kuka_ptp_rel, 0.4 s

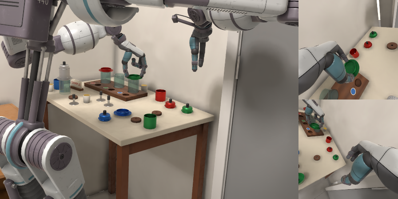R joints 95 67 -93 128 51 -59 55, 586 -215 264, 0 0 -100, 96 28 0, 72, tips 22 12 153, 34 104 155, 10 104 154. L joints 49 35 -35 92 57 -69 -14, 743 178 133, -1 0 -100, -72 70 0, 34, tips 21 -21 153, 21 -95 155, 9 -55 79. Torso joints 542. Base. Camera -803 -813 581, 82 48 -30, 51 -86 4

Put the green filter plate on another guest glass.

R: GRIP(72.0)
L: PTP_REL {A1 3.07, A2 1.80, A3 3.10, A4 -7.40, A5 1.29, A6 0.32, A7 -0.85}
L: GRIP(19.4)
